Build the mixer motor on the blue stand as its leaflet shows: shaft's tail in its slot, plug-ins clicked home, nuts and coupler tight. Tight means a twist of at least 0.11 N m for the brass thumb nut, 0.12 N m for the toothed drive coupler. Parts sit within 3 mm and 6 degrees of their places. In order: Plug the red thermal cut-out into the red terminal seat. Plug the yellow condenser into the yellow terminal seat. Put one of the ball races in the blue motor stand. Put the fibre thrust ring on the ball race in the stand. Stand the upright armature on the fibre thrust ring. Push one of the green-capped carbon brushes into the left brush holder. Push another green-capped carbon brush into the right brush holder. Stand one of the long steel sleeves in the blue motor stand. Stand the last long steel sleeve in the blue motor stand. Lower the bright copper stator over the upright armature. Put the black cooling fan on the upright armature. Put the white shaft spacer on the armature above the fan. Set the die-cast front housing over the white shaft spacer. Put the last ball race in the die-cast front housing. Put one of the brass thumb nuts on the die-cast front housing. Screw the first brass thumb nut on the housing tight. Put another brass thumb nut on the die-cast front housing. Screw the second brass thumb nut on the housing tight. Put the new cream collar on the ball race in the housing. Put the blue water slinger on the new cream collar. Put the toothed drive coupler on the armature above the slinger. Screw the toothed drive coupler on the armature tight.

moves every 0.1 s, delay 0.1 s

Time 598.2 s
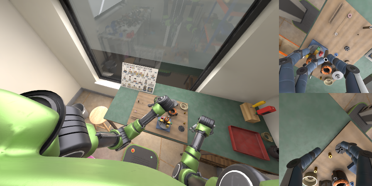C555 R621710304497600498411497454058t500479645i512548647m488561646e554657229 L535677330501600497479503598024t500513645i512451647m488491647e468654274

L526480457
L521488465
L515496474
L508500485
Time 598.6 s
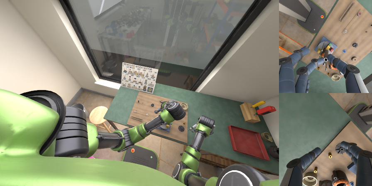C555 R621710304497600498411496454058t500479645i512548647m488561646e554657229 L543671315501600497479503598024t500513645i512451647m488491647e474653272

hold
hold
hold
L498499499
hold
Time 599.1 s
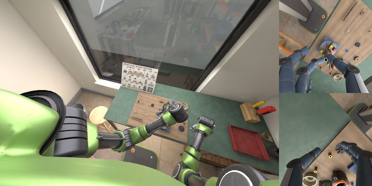C555 R621710304497600498411497454058t500479645i512548647m488561646e554657229 L545671313501600496479504598024t500513645i512451647m488491647e475653271

L498502498500500499500
L498507498500500497500
L497510498
L497510499
L498508499
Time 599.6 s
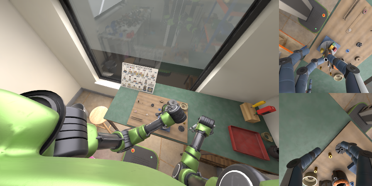C555 R621710304497600498411496454058t500479645i512548647m488561646e554657229 L545674313503600496479505598024t500513645i512451647m488491647e473653270

L499507499
L499505499
L499504499501500499500
L499503499
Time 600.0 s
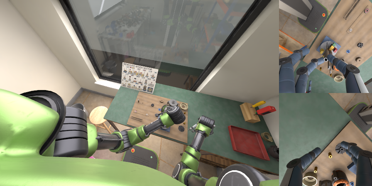C555 R621710304497600498411496454058t500479645i512548647m488561646e554657229 L545676313503600496479505598024t500513645i512451647m488491647e472654270

hold
L498500499500500500500
hold
hold
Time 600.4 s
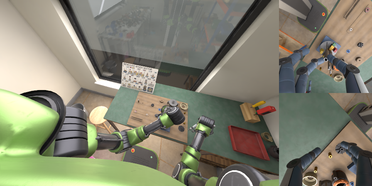C555 R621710304497600498411497454058t500479645i512548647m488561646e554657229 L545677312504600497479504598024t500513645i512451647m488491647e471654270

L499499500
hold
hold
hold
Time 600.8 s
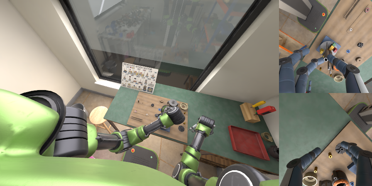C555 R621710304497600498411496454058t500479645i512548647m488561646e554657229 L545677313504600496479504598024t500513645i512451647m488491647e471654270

L498499500
hold
hold
L498500499
hold
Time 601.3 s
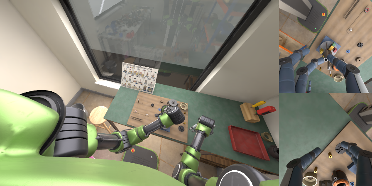C555 R621710304497600498411497454058t500479645i512548647m488561646e554657229 L544677313504600496479504598024t500513645i512451647m488491647e471654270

hold
L498509499
L498519499
L498527500
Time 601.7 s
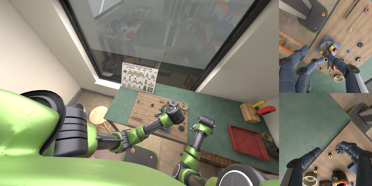C555 R621710304497600498411496454058t500479645i512548647m488561646e554657229 L544678313504600496479504598024t500513645i512451647m488491647e471654270

L499529500
L499530500
L498530499
L498530499
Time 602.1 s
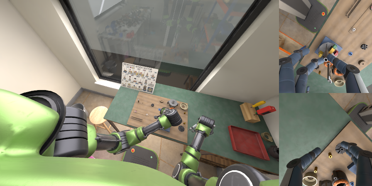C555 R621710304497600498411496454058t500479645i512548647m488561646e554657229 L544687313504600496479504598024t500512645i512451647m488491647e468655269

L498530499
L498530499t500500501m500504498
L498529499m500506497
L498526499m500507496
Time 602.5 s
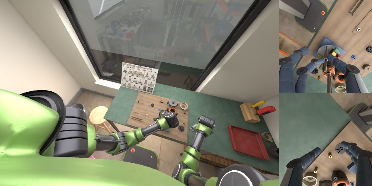C555 R621710304497600498411496454058t500479645i512548647m488561646e554657229 L544698313504600496479504598025t500513646i512451647m488491647e466655268

L498522499t500497499m500509496
L498517500t500495498m500511495
L498513500t500494496m500511495
L498509500
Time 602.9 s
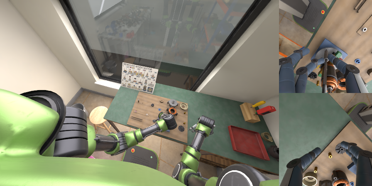C555 R621710304497600498411496454058t500479645i512548647m488561646e554657229 L544706313504600496479504598025t500514646i512451647m488492646e465655268

L498506500
hold
hold
hold
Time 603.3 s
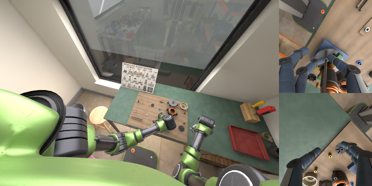C555 R621710304497600498411496454058t500479645i512548647m488561646e554657229 L544709313504600496479504598025t500513645i512451647m488492646e465655268

Lt500508500m500495499
Lt500507499
Lt500507498m500495499
Lt500504500m500494499
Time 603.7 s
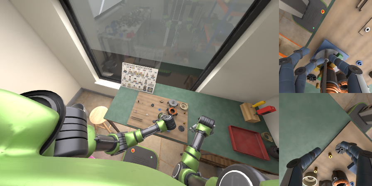C555 R621710304497600498411496454058t500479645i512548647m488561646e554657229 L544709313504600496479504598031t500518644i512451647m488489645e465655268

Lt500501501m500493501
Lt500500502m500495502
Lm500498502
hold
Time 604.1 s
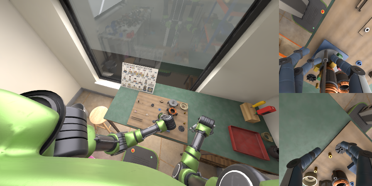C555 R621710304497600498411497454058t500479645i512548647m488561646e554657229 L544709313504600496479504598038t500521645i512451647m488481646e465655267

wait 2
L499495499
L499490499
L499483499
L499476499
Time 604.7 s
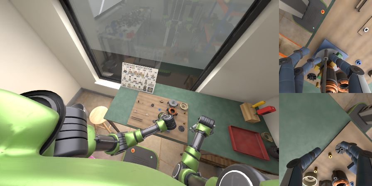C555 R621710304497600498411496454058t500479645i512548647m488561646e554657229 L544707313504600496479504598037t500521645i512451647m488482647e465655267

L499466499
L499457499
L499452499
L497450502
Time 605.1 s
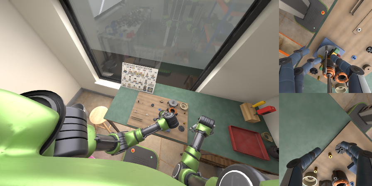C555 R621710304497600498411496454058t500479645i512548647m488561646e554657229 L544695313504600497479504598037t500521645i512451647m488482647e466655268

L489454512500501500500
L479462525500502501500
L469478538500502501500
L463493547500502501500
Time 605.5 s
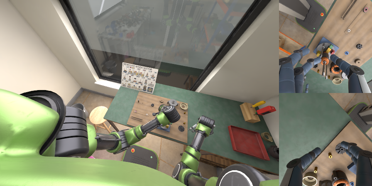C555 R621710304497600498411496454058t500479645i512548647m488561646e554657229 L540680318504600497480504598037t500521645i512451647m488482647e468655270

L459506551500503501500
L459514551
L459518550501503501500
L460521550501503500500
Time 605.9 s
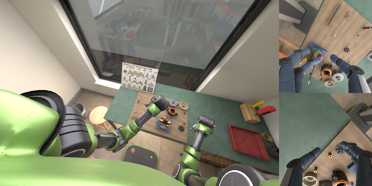C555 R621710304497600498411497454058t500479645i512548647m488561646e554657229 L527682336503600496483505598037t500521645i512451647m488482647e464655272

L461523549501503500500
L461525549501503500500
L461527548501503501500
L462528548
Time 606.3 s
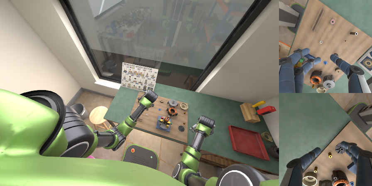C555 R621710304497600498411497454058t500479645i512548647m488561646e554657229 L514691353502600496487505599037t500521645i512451647m488482647e460655275

L463530547501502501500
L464531546501502500500
L466531543502503500500
L470530538
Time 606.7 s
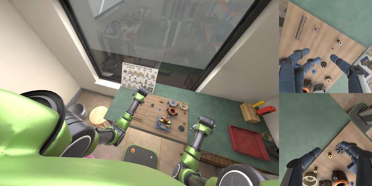C555 R621710304497600498411497454058t500479645i512548647m488561646e554657229 L502701370501600495490505599037t500521645i512451647m488482647e460655280

L478527529501502500500
L485523519
L492514510
hold
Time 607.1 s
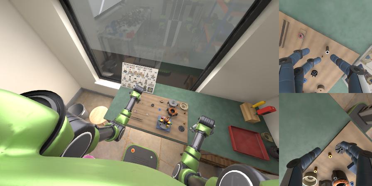C555 R621709304497600498411497454058t500479645i512548647m488561646e554657228 L495710380501600496492504600037t500521645i512451647m488482647e459653285

hold
hold
hold
hold
hold
